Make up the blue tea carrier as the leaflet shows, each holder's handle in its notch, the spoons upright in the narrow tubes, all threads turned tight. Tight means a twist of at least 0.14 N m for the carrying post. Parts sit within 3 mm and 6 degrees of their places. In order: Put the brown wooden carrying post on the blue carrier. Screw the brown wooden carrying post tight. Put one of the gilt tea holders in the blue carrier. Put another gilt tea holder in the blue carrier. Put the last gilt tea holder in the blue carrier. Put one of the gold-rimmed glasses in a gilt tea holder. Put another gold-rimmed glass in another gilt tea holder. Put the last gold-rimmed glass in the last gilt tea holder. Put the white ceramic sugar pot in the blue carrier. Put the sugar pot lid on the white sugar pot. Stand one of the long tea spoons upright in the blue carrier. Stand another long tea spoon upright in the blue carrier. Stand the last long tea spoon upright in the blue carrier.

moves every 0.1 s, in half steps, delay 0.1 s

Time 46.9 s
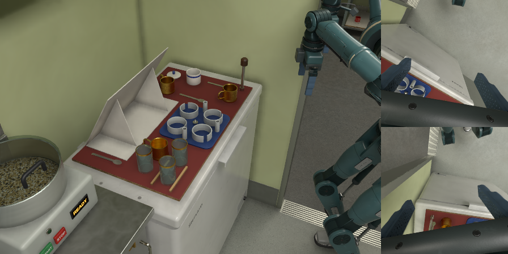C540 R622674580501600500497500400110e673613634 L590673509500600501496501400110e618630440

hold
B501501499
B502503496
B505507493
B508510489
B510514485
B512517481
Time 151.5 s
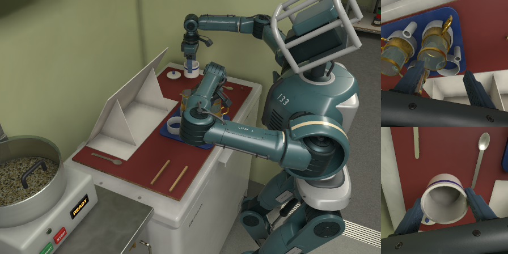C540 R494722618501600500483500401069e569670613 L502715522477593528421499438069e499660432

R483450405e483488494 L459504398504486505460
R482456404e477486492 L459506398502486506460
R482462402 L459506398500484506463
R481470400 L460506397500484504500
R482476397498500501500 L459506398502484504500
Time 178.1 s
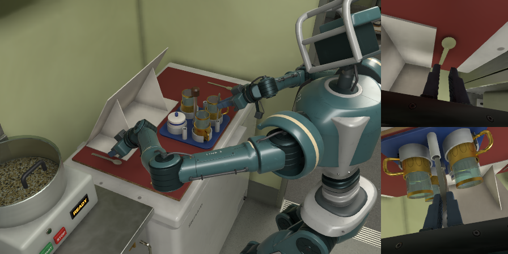C540 R522718539427559535457501410009e612706573 L424738497436571530458500409017e482678412

R501536502
R500536500
R501538497e510510498
R502534499
R500522500
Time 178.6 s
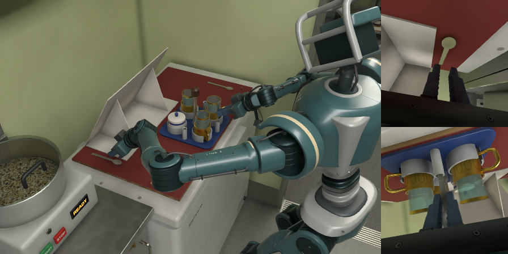C540 R522728539427559535457501410009e615709573 L424738497436571530458500409017e482678412

R500512500
L496506502
L493516505
L489528509
R500500500500500500510 L485538510
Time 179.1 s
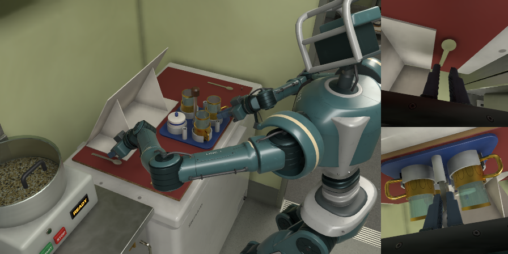C540 R522729539427559535457500410009e616710572 L422743499436571530458500409017e481679415

R500500500500500500504 L484540509
L486534508
L491522506
L495512504
L496506502
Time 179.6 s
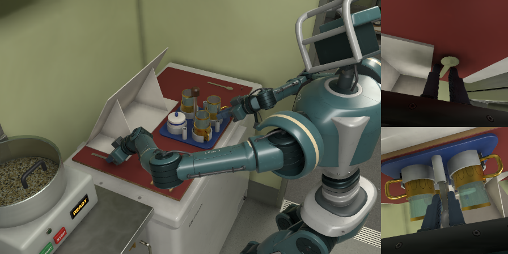C540 R522729539427559535457500410013e616710572 L419749500436571530458500409017e481682419

L497508499
L497508499
hold
R498500501500500500509 L497508499500500500484
hold
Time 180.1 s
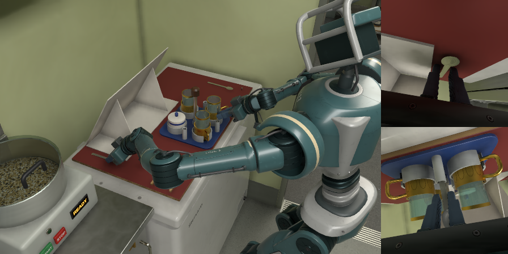C540 R522729539427559535457500410014e616710572 L419749501436570531458501409012e481683419

hold
hold
hold
hold
hold
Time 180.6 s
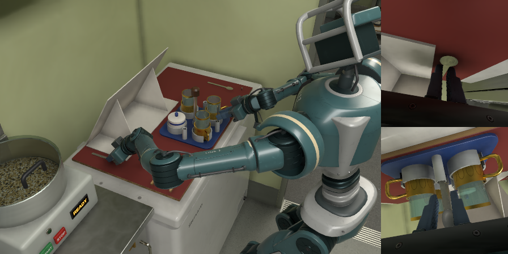C540 R522729539427559535457500410022e616710572 L419749501436570531458501409009e481683419

hold
R497502499 L498508496
hold
hold
R498500501
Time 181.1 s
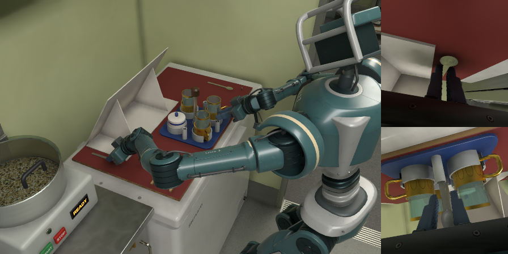C540 R522729539427559535457500410022e615710572 L419749501436570531458501409009e481683419

hold
hold
hold
hold
hold
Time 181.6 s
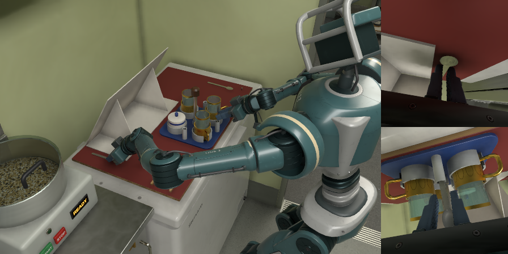C540 R522729539427559535457500410022e615710572 L419749501436570531458501409009e481683419

hold
hold
hold
hold
hold
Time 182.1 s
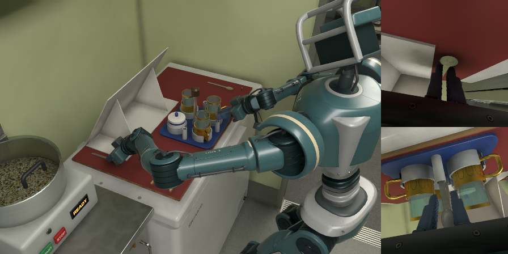C540 R522729539427559535457500410022e615710572 L419749501436570531458501409009e481683419

hold
hold
hold
hold
hold
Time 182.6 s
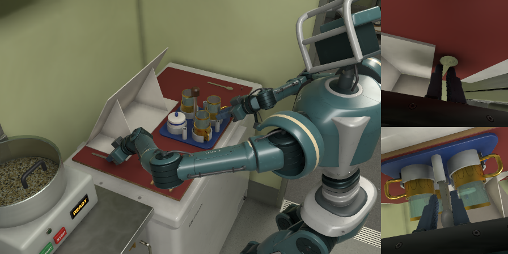C540 R522729539427559535457500410022e615710572 L419749501436570531458501409009e481683419

hold
hold
R504496498501500497500 L498500496
R510488498 L501490497498498496500
R520478496 L510472504504492490500
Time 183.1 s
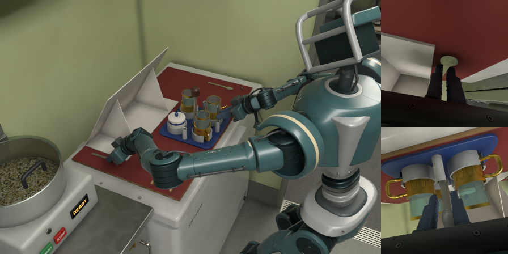C540 R523728539428560535457501410022e615710572 L419748500436571530458501409009e481682419

R530474501499500498504 L522456513512486482500
R543480521 L535452518520478470500
R549492547499500498500 L547454524525470462500e497476503
R554508569498502496500 L555458529525468455500
R554516586498502496500 L561460533524468453500
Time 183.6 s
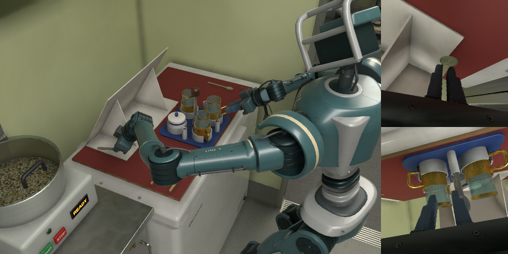C540 R534725547429562535457501410026e629706578 L429736505452582532483527405009e480677419

R549520594498502496500e607464524 L565464532522470452500
R543518599498502494500 L567464533522470452500
R534518600498502494500 L571466536519470451500
R526518602500502496500 L573466537518472449500
R517520605500502496500 L578468537516472448500
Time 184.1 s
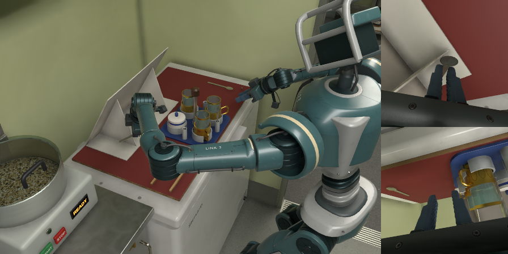C540 R545730574432565535456502410026e653696581 L448727514482591539525542413009e480675421

R508520605498502494500 L582470536516474448500
R497520605498502494500 L583472535513476447500e499498509
R488520604498502494500 L585472534510476446500
R479520603e475490508 L585472534507478443500
R472518602498502496500 L586472532507480443500
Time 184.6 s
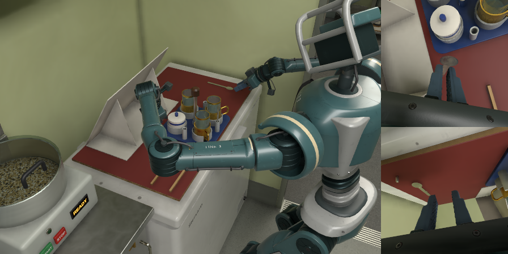C540 R543735602436569534455502411026e654693582 L471719524517586547562528427009e480676425

R466518596500502496500 L584474526505484444500
R464518586500502496500 L579476524503486449500
R472514563498502496500 L560482519501490461500
R482508540 L537488511500494474500
R490504517 L517494504501496487500
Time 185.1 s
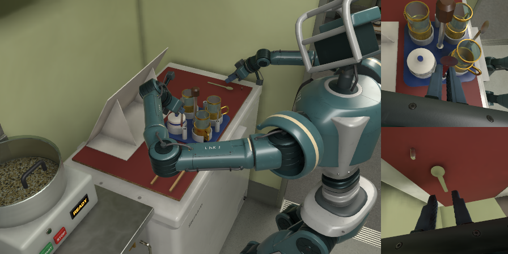C540 R535739622438571534454502411026e643693583 L489713529545572553576500435009e480679427

hold
L500500500
hold
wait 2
L498508496502500504500
L499514492504500505500
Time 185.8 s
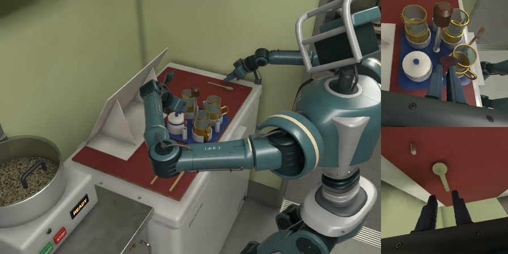C540 R535739622438571534454502411026e642693583 L489713529544572554577501436009e480680426

L499514492
L499512498
L500522500
L500532500
L500536500
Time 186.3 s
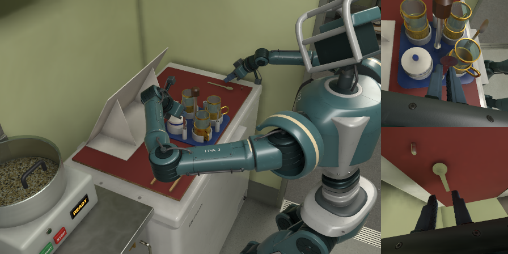C540 R535739622438571534454502411026e642693583 L489719528544572555577502436009e480682424

L500538500
L500538500
L500534500
L500522500
L500512500
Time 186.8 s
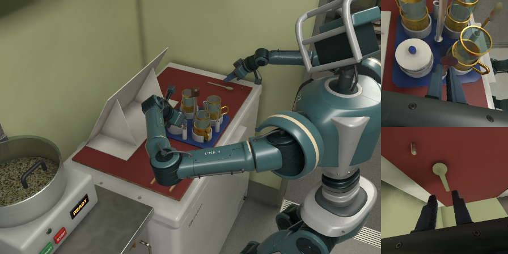C540 R535739622438571534454502411026e642693583 L488728528544571555577502436009e481686425

R498506501
R494516502
R489530505
R485540506 L500500500500500500510
R487542505 L500500500500500500504
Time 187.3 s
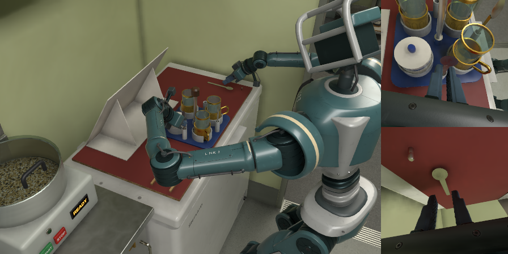C540 R533745623439571534454502411026e639696583 L488728528544572555577502436014e481686425

R489534505
R493522503499502503500
R494512502
R496510502500500500500
hold
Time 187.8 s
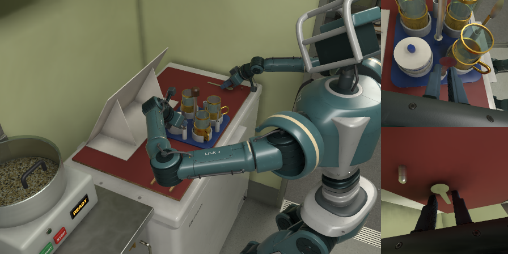C540 R531749624437570534453501412026e636698582 L489728528544571555577502436013e481686425

hold
R503510501499500498474 L500500500500500500509
hold
hold
hold
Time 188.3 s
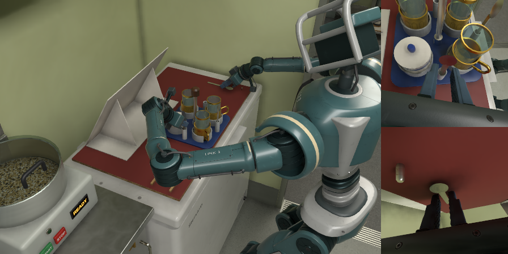C540 R531749624437570534453501412010e636698582 L489728528544571555577502436022e481686424

hold
hold
hold
hold
hold
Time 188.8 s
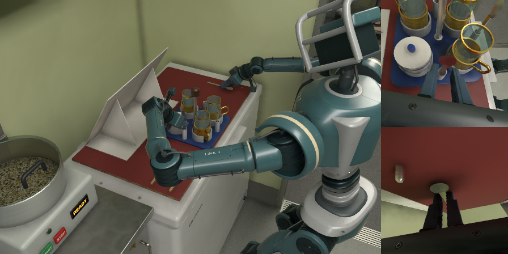C540 R531749624437570534453501411009e636698582 L489728528544571555577502436022e481686424

hold
L499502503
hold
hold
hold
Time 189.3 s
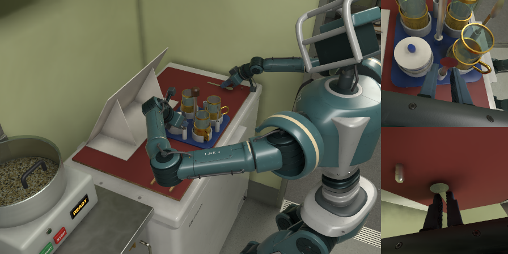C540 R531749624437570534453501411009e636698582 L488728528544571555577502436022e481686425

hold
hold
hold
hold
hold
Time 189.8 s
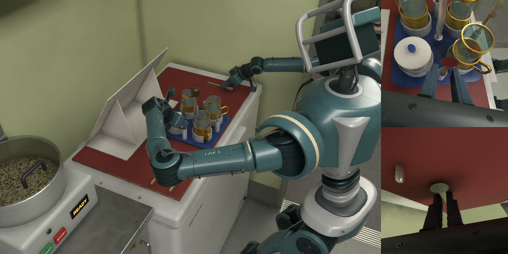C540 R531749624437570534453501411009e636698582 L488728528544571555577502436022e481686425

hold
hold
hold
hold
hold
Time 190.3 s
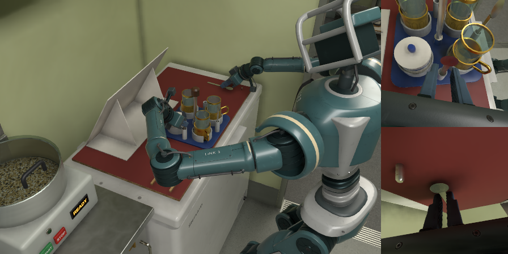C540 R531749624437570534453501411009e636698582 L488728528544571555577502436022e481686425

hold
hold
hold
hold
hold
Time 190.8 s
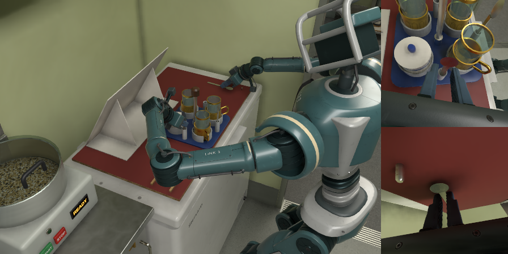C540 R531749624437570534453501411009e636698582 L488728528544571555577502436022e481686425

R503502501 L497492499
R502492499497502497500 L493484494500500500540
R498476490487510499500 L489472483500500500540
R492458480477516503500e494480507 L485466467500500500540
R487452469465524505500e490478506 L482468445500500500540
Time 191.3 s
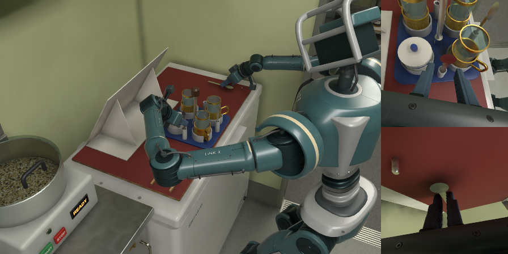C540 R530745621439573531448493415009e635696582 L486723524543572555577503436044e481684421

R483454464455532505500 L482476423500502500540
R480458456448534506500 L483486405500502500540
R479460454448534504500 L483490395499500498540
R482462456450534503500 L484492392499500498539
R479462454449536501500 L485494400
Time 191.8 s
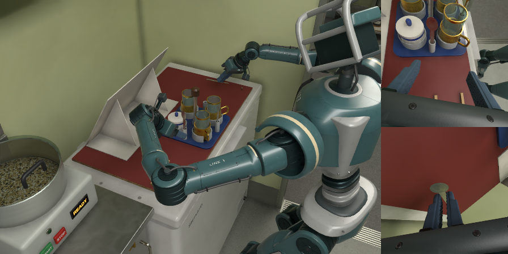C540 R525733610443581515427459446009e630693583 L481719499544571555577502436089e486680400

R479464454448536500500 L490496427
R479466454447534498500 L494498453
R479468454449534497500 L498498479
R480470452448532495500 L500500494
R480472450448532493500
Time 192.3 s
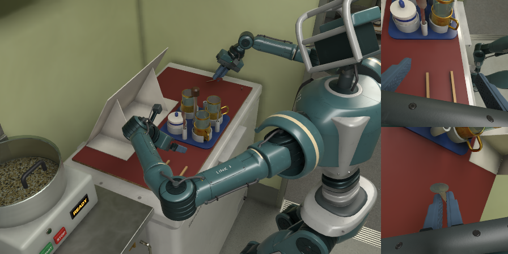C540 R520724597447584492416447495009e621691582 L480718488544571554576502436110e489678391

R478472451449532491500e467488494
R477474449447530487500
R479476448447530487500
R479480448448528484500
R479480448448528482500
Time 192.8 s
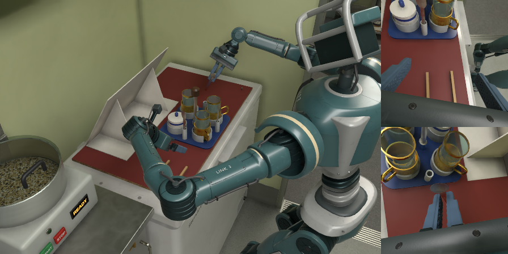C540 R515717584451581467416466542009e612689579 L480718488544572554576502435110e489678391

R477482449449526480500
R480486452453522480500
R485490463465516484500
R491494478477510490500
R495496489
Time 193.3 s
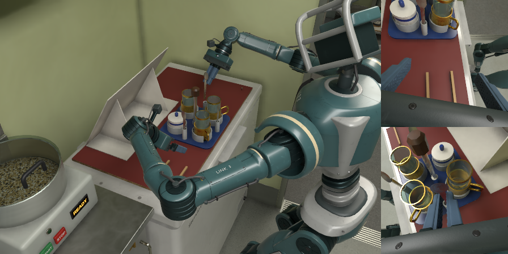C540 R510714573455572447422499563009e604690576 L480718488544571554576502436110e489678391

hold
R500500500500500500500
hold
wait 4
L499500498
hold
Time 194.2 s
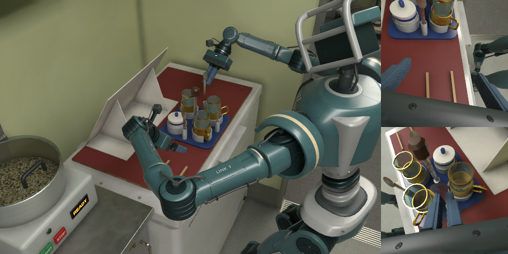C540 R510713572455571446423500564009e604690576 L480718488544571554576502435110e489678391

hold
hold
R503508501504500498500
R506514500506500498500
R504514500
R503512501
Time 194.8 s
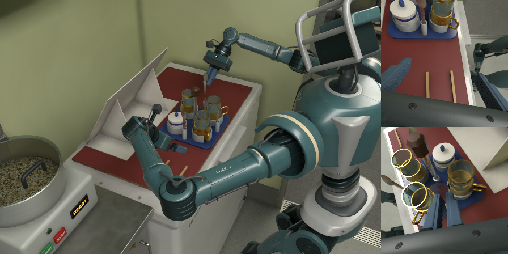C540 R511715572456573448423499563009e605691576 L479718488544571554576502436110e489678391

R500522500
R500532500
R500536500
R500536500
R500536500e504510498
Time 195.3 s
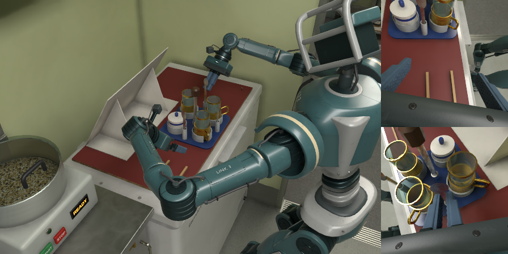C540 R511722573456573448423499564009e605694575 L479718488544571554576502436110e489678391

R500534500
R501522502
R500512500
hold
hold
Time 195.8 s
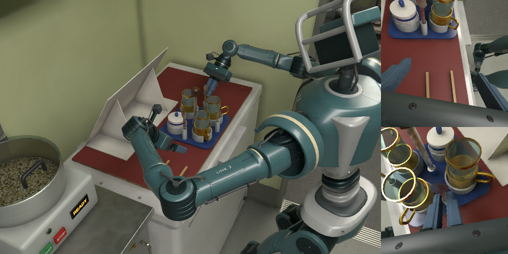C540 R511729573456573448423499563009e605696575 L480718488544571554576502435110e489678391

hold
R500500500500500500510
R500500500500500500504
hold
hold
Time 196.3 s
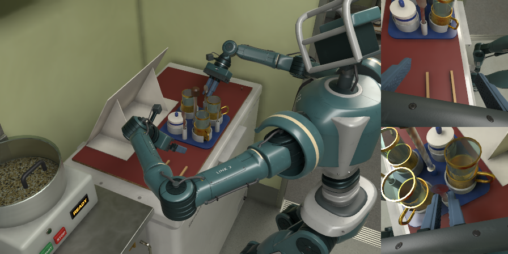C540 R511729573456573448423499564013e605696575 L479718488544571554576502436110e489678391

hold
hold
R500500500500500500509
hold
hold
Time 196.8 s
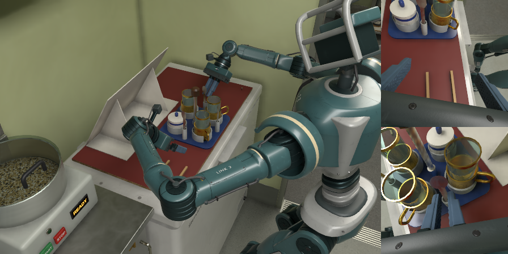C540 R511729573456573448423499564021e605696575 L480718488544571554576502436110e489678391

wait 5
R502500499
hold
hold
hold
R497500497503500497500
R493500492505500496500
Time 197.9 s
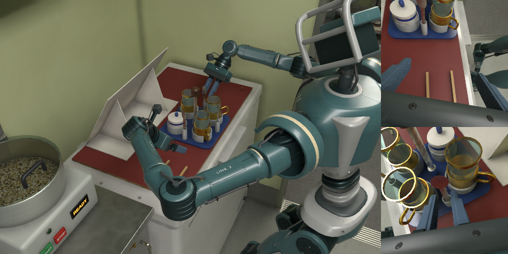C540 R511729572456573448423499564022e605696575 L480718488544571554576502435110e489678391

R489498489504500494500
R490498491504500494500
R493498494
hold
hold
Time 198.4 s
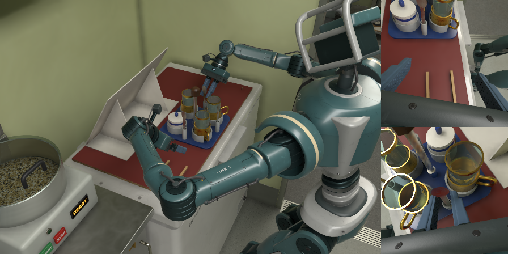C540 R509728570459577450423500564022e602694574 L479718488544571554576502435110e489678391

R500500500500500500478
hold
hold
hold
hold
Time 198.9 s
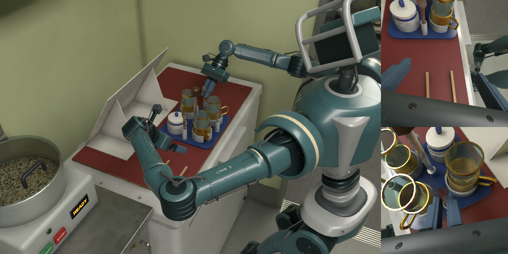C540 R509728570459577450423500564009e602694574 L480718488544571554576502435110e489678391

R500498500
R501496502
R504494505494500507500
R507496508489500511500
hold
